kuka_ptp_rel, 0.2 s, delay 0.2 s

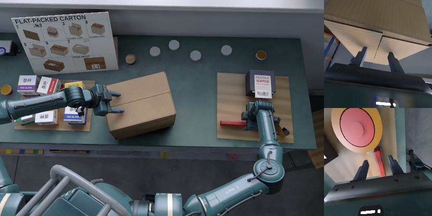R joints 86 68 -119 63 106 -60 -96, 441 -569 78, 2 1 -100, -100 6 -2, 55. L joints 93 33 -105 103 94 -37 -7, 475 -15 225, 17 -61 -77, 97 26 1, 60. Torso joints 493. Base. Camera 124 -194 1265, 30 0 -95, 2 -100 0

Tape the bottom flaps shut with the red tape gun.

R: PTP_REL {A1 -0.64, A2 -2.23, A3 -3.48, A4 -2.50, A5 3.91, A6 2.62, A7 -1.73}
R: GRIP(45.4)
L: PTP_REL {A1 0.09, A2 0.03, A3 0.07, A4 0.02, A5 0.13, A6 -0.10, A7 -0.04}
L: GRIP(60.0)
SET_torso({t1 -1.0})
